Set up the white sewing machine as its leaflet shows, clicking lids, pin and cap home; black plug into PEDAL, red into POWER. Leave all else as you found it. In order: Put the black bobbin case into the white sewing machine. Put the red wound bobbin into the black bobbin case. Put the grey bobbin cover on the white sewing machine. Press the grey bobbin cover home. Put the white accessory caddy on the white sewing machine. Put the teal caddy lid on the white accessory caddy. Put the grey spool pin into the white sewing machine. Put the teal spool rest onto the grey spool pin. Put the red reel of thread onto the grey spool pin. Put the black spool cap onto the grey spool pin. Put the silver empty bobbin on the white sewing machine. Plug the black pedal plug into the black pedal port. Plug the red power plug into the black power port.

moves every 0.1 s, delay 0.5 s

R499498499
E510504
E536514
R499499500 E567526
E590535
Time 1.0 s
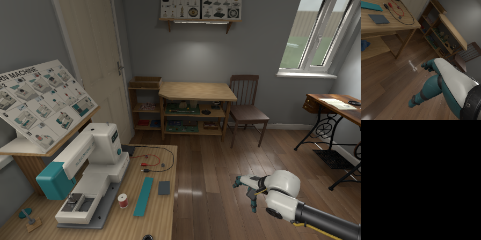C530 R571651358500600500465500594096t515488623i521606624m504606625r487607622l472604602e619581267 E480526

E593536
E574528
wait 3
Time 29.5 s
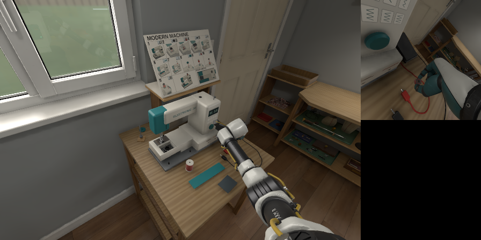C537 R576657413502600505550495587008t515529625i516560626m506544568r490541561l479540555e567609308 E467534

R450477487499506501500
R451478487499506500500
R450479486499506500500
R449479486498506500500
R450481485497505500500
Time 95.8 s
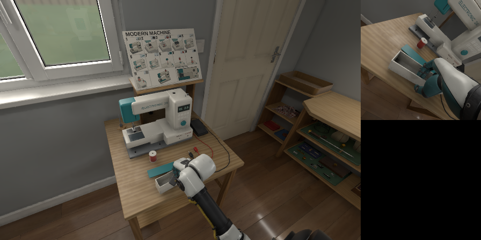C537 R507660355500600500447500585024t515527624i523566625m506566625r490540566l479539560e558633269 E467534

Rt500504500i500495500m500495500
Rt500504500i500494500m500495500
Rt500505500i500494500m500495500
Ri500494500m500495500
Rt500505500i500495500m500495500
Rt500504499i499496499m500498499
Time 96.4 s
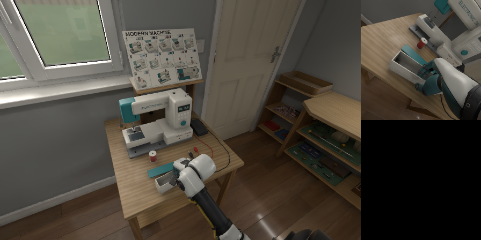C537 R507660355500600500447500585012t515533624i524561626m506561625r490540566l479539560e558633269 E467534

R500499499t501515494i498492496m500494496r500500497l500500498
Rt503525488i497487494m499490493l501500497
Rt503528486i496486493m499488493r500500497
Ri496485494r500500497l501501497
Rm499488494r500500497
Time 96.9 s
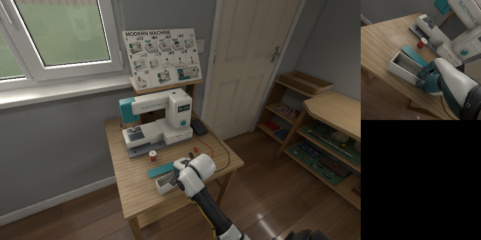C537 R506659355500600500447500585001t515538625i524554626m506554626r490540566l479539560e558633269 E467534

Rt504526488r500500497l500500498
Rr500500497l500500498
hold
Rt503527487r500501497l500501498
R498495500
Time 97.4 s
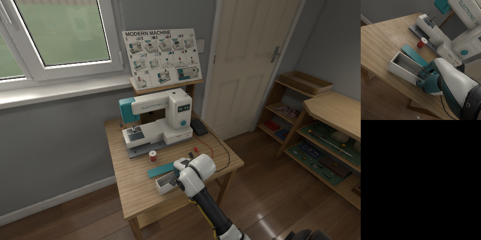C537 R507660355500600500447500585000t515541624i523553626m507553625r490540563l479539557e558633269 E467534

R493480504501501501500i494486493r500501498l500501498
R486465510502502502500
R475464520503503503500
R465472528504505504500t505526488m499487493r499501499l500501499
R460478531504506504500
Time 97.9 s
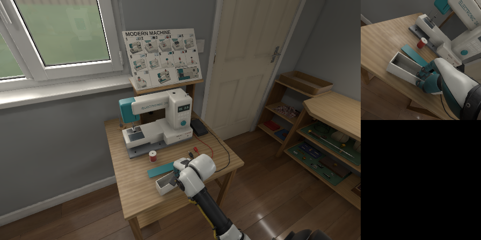C537 R507660355500600500447500585000t516540624i526552626m506553625r490541558l479540553e558633269 E467534

R460480532505505504500
R461483533506504502500
R461489534506503500500
R463496534505501499500
R466503535504499499500
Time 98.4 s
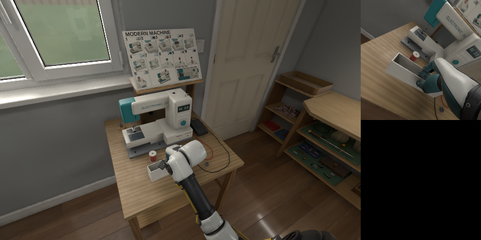C537 R495646365495600505452493588000t515541624i522553626m508554625r490542557l478542551e544633276 E467534

R473507532503498500500m496487492r500501499
R480509527503498501500
R487508519
R491506514502500501500
R496502507m501488494
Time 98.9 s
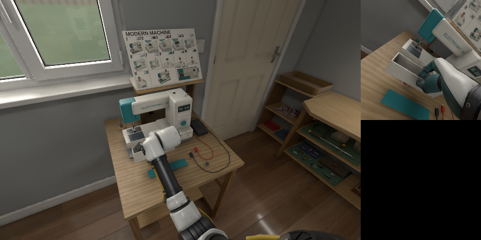C537 R475641383493599513456486589000t515541624i522553626m509553625r490542556l478542551e519627287 E467534

hold
hold
hold
hold
hold
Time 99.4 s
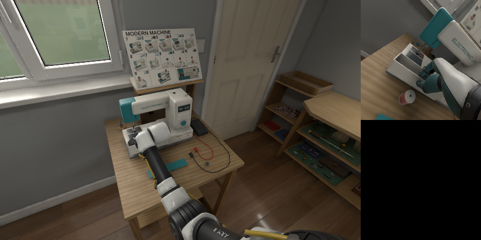C537 R466646395492599515455483588000t515541624i521553626m504553625r490543556l478542551e512620295 E467534

hold
Rt504525488
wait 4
R499502500503498502500
R500506500504496503500
R500506500504496502500t503525489
R500503501504498502500
R497503503
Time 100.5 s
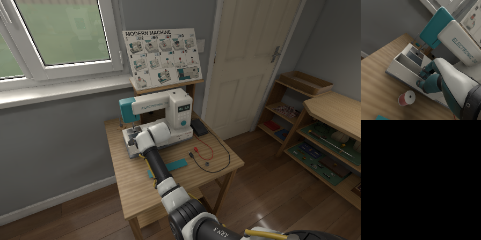C537 R466646395492598516455482588000t514541624i521553626m504553625r490543556l478542551e512620295 E467534

R496502506501499500500
R495500507
R497500505
R498499502
hold
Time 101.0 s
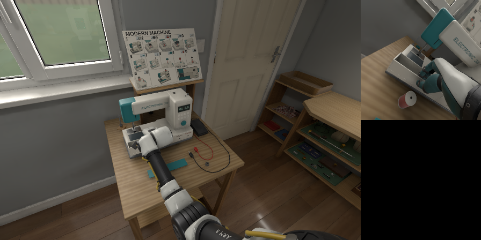C537 R466649396488597521452476584000t514541624i521553626m504553625r490543556l478542551e515622294 E467534

hold
hold
hold
Rt502525488m501488493
hold
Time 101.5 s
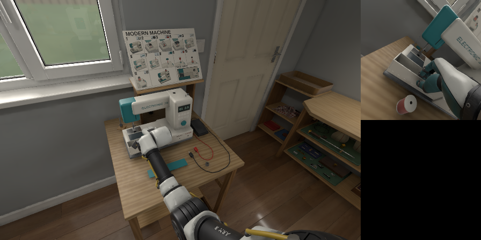C537 R464651399488597521451476584000t514541624i521553626m504553625r490543556l478542551e514620297 E467534

hold
R500498498
hold
R500499498
R500500499
R500501499
R500501499
R499500499
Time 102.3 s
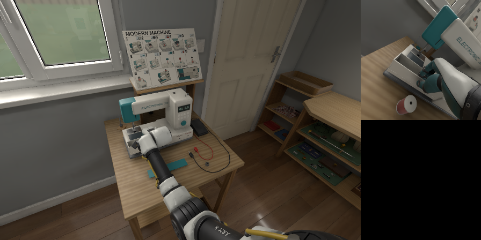C537 R464651399488597521451476584000t513541624i521553626m502553625r490543556l478542551e514620297 E467534

R499500499
R499500499
R500501498t502524489i498483493m503487493
R500501498
R500500499
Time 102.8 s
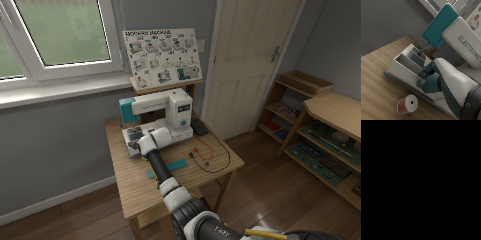C537 R464652399488597521451476584000t513541624i521553626m502553625r490543556l478542551e514620296 E467534

R500500499t502524489i502482492m499488493
R500501499
R500502499
Rt500526488i497487494
R499500498
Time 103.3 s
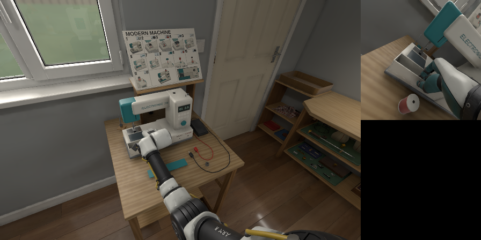C537 R464654399488597521451475584000t513540624i517553626m507552625r490543556l478542551e514620296 E467534

hold
hold
hold
hold
Rt502526488m496487492
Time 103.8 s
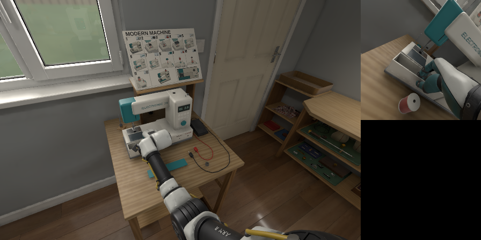C537 R464655399488597521451475584000t515540624i524552626m509552625r490543556l478542551e514620296 E467534

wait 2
R499499499t501513495i499493497m499493496
Rt501500500i500499500m501500500
Rt500498500i500502500m501502500
Rt500496500i500504500m501504500
Rt500490500i500511499m501511499r500499502l500499501
Rt501486500i500515499m500514500r500498506l501498505
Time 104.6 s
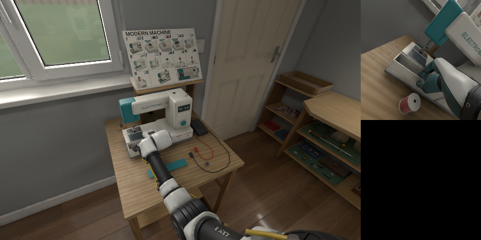C537 R464655399488597521451475584000t514540624i522553626m507552625r490543556l478542551e514620296 E467534

Rt501491500i501510499m499509500r500499504l500499503
Ri501504500r500499503l501499506
Rt500501500m498500500r500499505l501499504
hold
R500494499r500500504l500500502
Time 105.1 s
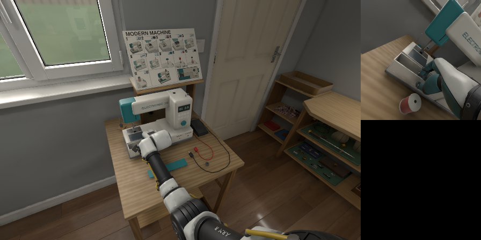C537 R464656399488597521451475584007t514535624i523557626m509558625r490542556l478542551e514620296 E467534

R500486498l500500501
R500479499
R500478499r500500501
R500482499
R500490498
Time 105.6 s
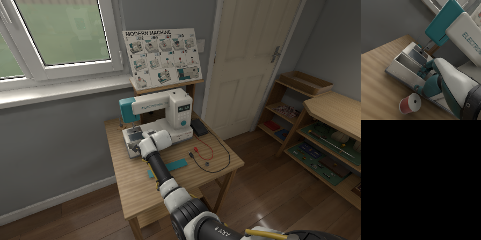C537 R464656399488597521451475584025t515527624i524567625m507567625r490540564l479539558e514620296 E467534

hold
hold
hold
R516497487500503498500t500487500i500512500m500512500
R532496475499506496500t500484500i500515500m500515500
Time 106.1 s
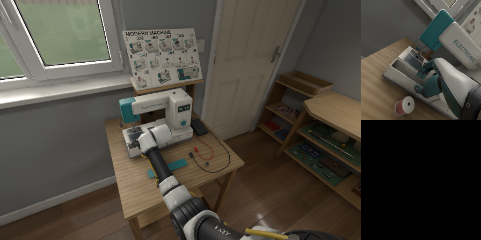C537 R464648399487597521451475584024t515527624i524567625m506567625r490540566l479539559e513620297 E467534

R540502469497506494500
R538510470495504494500
R534519474493503495500i500502500m500502500
R529522476492503496500
R523521478492504498500
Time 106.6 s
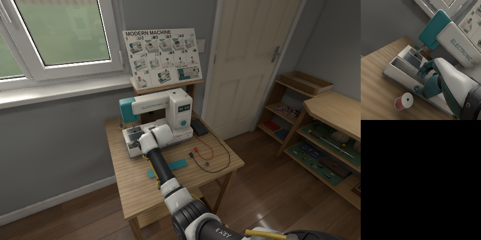C537 R469647396490597521453476585035t515522624i524572625m506573625r490540566l479539559e515621295 E467534

R517518481492503500500
R511513485493503501500
R507508488495502501500
R504504493497501500500
hold
